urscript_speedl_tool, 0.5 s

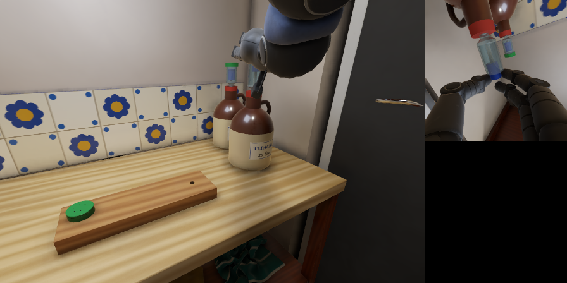R 114 -24 527, 6 -1 100, -94 -33 6, 11, tips 0 -20 176, 15 18 178, -15 8 177. Base. Head 23 21. Camera 278, 0 36 93, 100 0 0

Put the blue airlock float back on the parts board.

speedl(in_tool([-0.031, 0.010, 0.003, 0.00, 0.00, 0.00]), a=5)
rq_move(255)
set_thumb([0.000, 0.002, -0.001])
set_index([0.000, 0.000, 0.000])
set_middle([0.000, 0.000, 0.000])
set_base([0.000, 0.000, 0.000])
set_head([0.00, 0.00])
